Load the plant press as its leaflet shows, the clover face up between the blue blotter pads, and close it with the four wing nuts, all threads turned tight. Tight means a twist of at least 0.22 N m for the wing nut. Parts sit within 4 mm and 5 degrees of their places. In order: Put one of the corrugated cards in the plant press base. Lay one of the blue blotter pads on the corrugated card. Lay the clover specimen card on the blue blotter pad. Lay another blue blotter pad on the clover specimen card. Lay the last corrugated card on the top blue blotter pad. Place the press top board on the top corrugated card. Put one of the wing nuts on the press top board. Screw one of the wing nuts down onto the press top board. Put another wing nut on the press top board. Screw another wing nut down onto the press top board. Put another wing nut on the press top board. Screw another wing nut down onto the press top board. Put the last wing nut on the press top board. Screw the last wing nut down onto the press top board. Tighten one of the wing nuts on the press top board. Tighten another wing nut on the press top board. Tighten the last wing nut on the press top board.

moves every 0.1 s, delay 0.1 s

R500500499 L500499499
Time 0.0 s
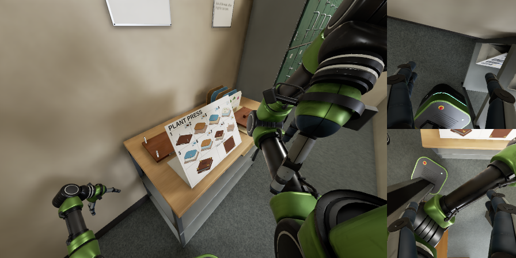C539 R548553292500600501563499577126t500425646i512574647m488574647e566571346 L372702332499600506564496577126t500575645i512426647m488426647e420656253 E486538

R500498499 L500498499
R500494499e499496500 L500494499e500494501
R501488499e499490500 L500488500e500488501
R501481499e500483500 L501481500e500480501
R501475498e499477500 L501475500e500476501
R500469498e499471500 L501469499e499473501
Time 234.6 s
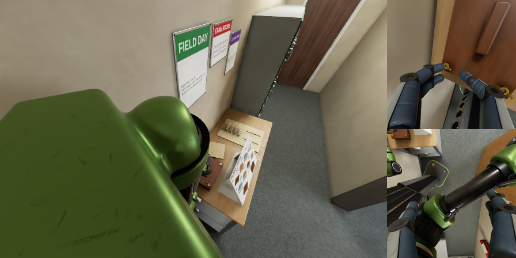C547 R572550195501600500587499451126t500425646i512574647m488574647e628569187 L507727357464591520585541467028t500523645i512478647m488479646e483659271 E566546

L489502504500464490500
L489502503500464489500
L489502502501464489500
L489502502501464489500
L490502501502465488500
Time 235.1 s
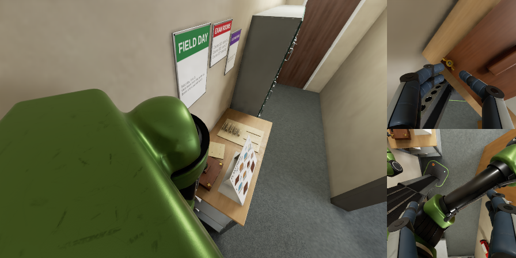C547 R572550195501600500587499451126t500425646i512574647m488574647e628569187 L503728359472596503595527517028t500523645i512478647m488479646e486659270 E566546

L490502500502467489500
L491503499503473490500
L492502499503479493500
L495501500502487496500
L497500500501494498500
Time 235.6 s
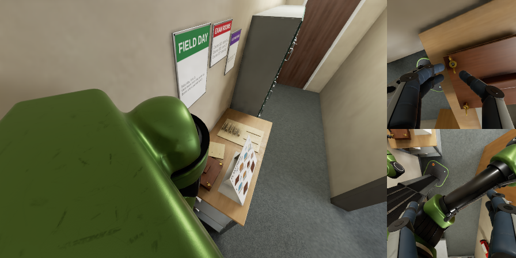C547 R572550195501600500587499451126t500425646i512574647m488574647e628569187 L500729359488599497581512558028t500523645i512478647m488479646e487658265 E566546

hold
hold
hold
L499500499
hold
hold
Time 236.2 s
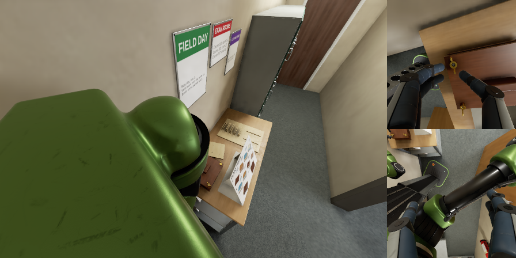C547 R572550195501600500587499451126t500425646i512574647m488574647e628569187 L500729359490599497578510562028t500523645i512478647m488479646e488658264 E566546

L499500500
hold
hold
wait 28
L499506500500501500500t500496500i500505500m500504500
L499512499500502500500t500495500i500506500m500505500
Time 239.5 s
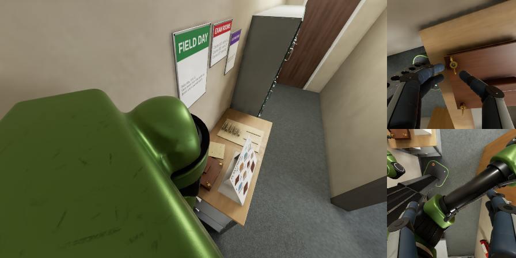C547 R572550195501600500587499451126t500425646i512574647m488574647e628569187 L500729359489599497578510562028t500523645i512478647m488479646e488658264 E566546

L499517499500503500500
L499517499t500495500i500504500m500504500
L499516500500502500500t500494498i500505498m500504499
L499512500500503500500t500498500i500502500m500502500
L499508500501507500500t500496499i500505499m500504499
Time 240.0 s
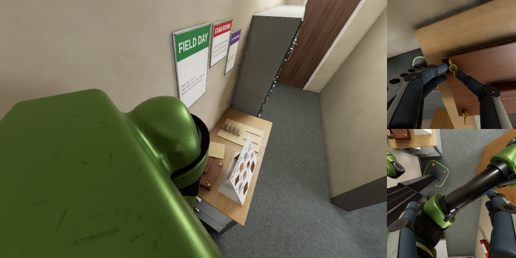C547 R572550195501600500587499451126t500425646i512574647m488574647e628569187 L500735359489599497580510560014t500516645i512485647m488485646e488658266 E566546

L499504499501513500500t500492497i500507498m500507498
L498501498501522500500t500501501i500499501m500500501
L497501498501529501500i500498500m500498501
L497501497502536501500
L497501498502539501500t500501501
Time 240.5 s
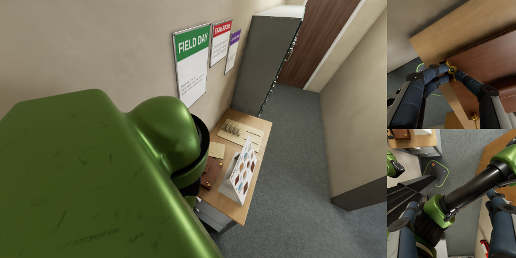C547 R572550195501600500587499451126t500425646i512574647m488574647e628569187 L499737359488599501591510541012t500515645i512486647m488488646e488659267 E566546

L497500498502541501500i500499500
L497500498502541502500
L497500498503542502500
L496501499503541503500
L496501499503539503500t500499499i500501500
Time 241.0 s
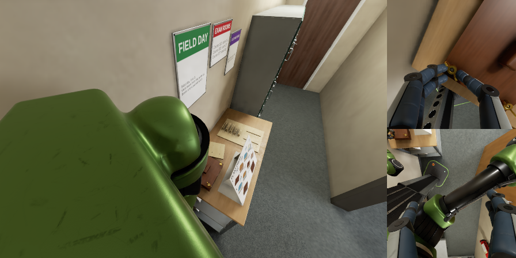C547 R572550195501600500587499451126t500425646i512574647m488574647e628569187 L499737358490599512598512484015t500517646i512484647m488486647e489659271 E566546

L496501499502536503500i500502500
L497501499502532503500t500498499
L497500500502528503500
L497500500502525503500i500502499
L497500500502522502500i500503499
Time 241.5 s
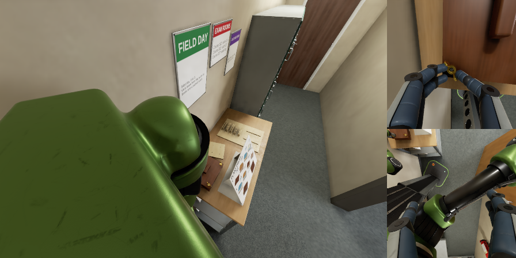C547 R572550195501600500587499451126t500425646i512574647m488574647e628569187 L498737358494598520577517439014t500516645i512484647m488486647e489660274 E566546

L497500500501520502500
L498500500501518502500i500503499
L498501500501518503500i500503499
L498501500501517503500
L498500501501518503500i500504499
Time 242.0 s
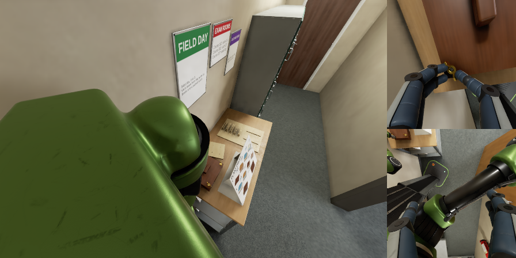C547 R572550195501600500587499451126t500425646i512574647m488574647e628569187 L497737358498597524555521419014t500516645i512484647m488486647e488660275 E566546

L498500501501518502500t500499501
L498500501501518502500
L498501501501517502500
L498501501501517503500
L498501501501518503500i500504498
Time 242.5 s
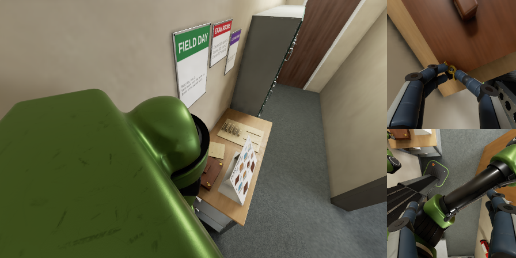C547 R572550195501600500587499451126t500425646i512574647m488574647e628569187 L497737359501597525532523408013t500515646i512485647m488486647e488660277 E566546

L498501501501518503500
L499501501501518503500t500501500i500505498
L499501501501517503500
L499501501501518502500
L499501501501518502500
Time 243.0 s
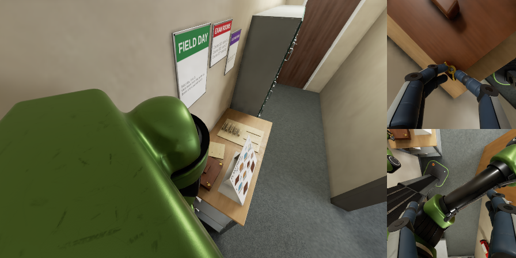C547 R572550195501600500587499451126t500425646i512574647m488574647e628569187 L497737359503597526506525403012t500515646i512485647m488486647e488660278 E566546

L499501501501518502500t500501500
L499501501501518503500
L499500501501518503500
L499500501501517503500t500501500
L499500500501517502500
